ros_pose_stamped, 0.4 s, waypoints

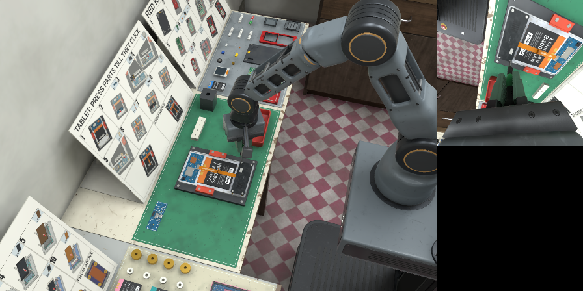R 472 -11 110, 0 0 -100, 86 51 0, 13. Base. Camera 294 742 1121, 19 -57 -80, -96 -29 -1
pose: {position: {x: 0.4721, y: -0.0106, z: 0.1101}, orientation: {x: 0.497, y: 0.868, z: 0.002, w: 0.001}}
gripper: {position: 0.0128}
base: {forward: 0.0000, left: 0.0000, turn_left: 0.000}

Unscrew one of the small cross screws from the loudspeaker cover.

pose: {position: {x: 0.4723, y: -0.0107, z: 0.1140}, orientation: {x: 0.267, y: 0.964, z: 0.004, w: 0.001}}
gripper: {position: 0.0070}
base: {forward: 0.0001, left: 0.0000, turn_left: -0.001}
